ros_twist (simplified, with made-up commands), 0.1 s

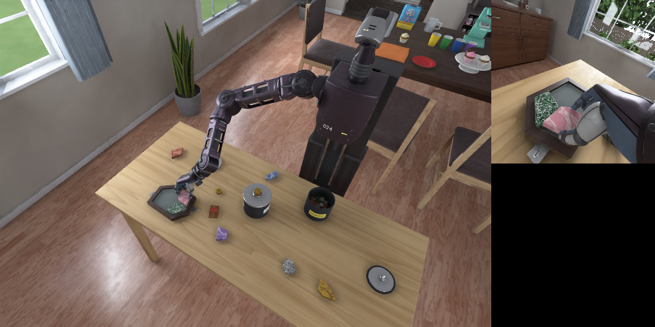R 496 -452 54, 33 9 -94, 27 -96 0, 25, tips 12 13 105, 12 64 105, 5 38 53, -8 36 47, -18 35 43. Base. Camera 937 104 1049, -56 -33 -76, -53 85 2

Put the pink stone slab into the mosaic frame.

twist: {linear: {x: 0.001, y: 0.000, z: -0.023}, angular: {x: 0.00, y: 0.00, z: 0.00}}
gripper: {position: 0.010}
thumb: {thumb_x: 0.000, thumb_y: 0.000, thumb_z: 0.000}
index: {index_x: 0.000, index_y: 0.000, index_z: 0.000}
middle: {middle_x: 0.000, middle_y: 0.000, middle_z: 0.000}
ring: {ring_x: 0.000, ring_y: 0.000, ring_z: 0.000}
little: {little_x: 0.000, little_y: 0.000, little_z: 0.000}
cmd_vel: {linear: {x: 0.000, y: 0.000}, angular: {z: 0.00}}
